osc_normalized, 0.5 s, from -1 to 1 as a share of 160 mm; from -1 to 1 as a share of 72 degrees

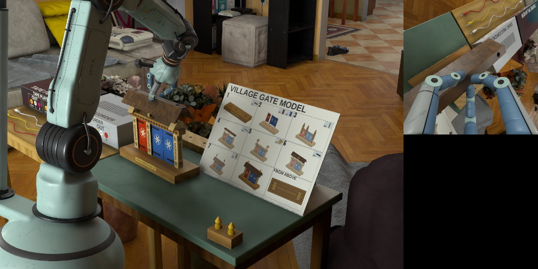R 431 117 252, 11 55 -83, 93 23 28, 17, tips 0 -20 146, 8 5 142, -18 9 146. Base. Camera -877 -978 812, 76 53 -38, 57 -82 -1

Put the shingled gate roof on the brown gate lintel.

[0.030, 0.037, -0.136, 0.006, 0.000, -0.012, 0.97, 0.000, 0.000, 0.000, 0.000, 0.000, 0.000, 0.000, 0.000, 0.000, 0.000, 0.000, 0.000]
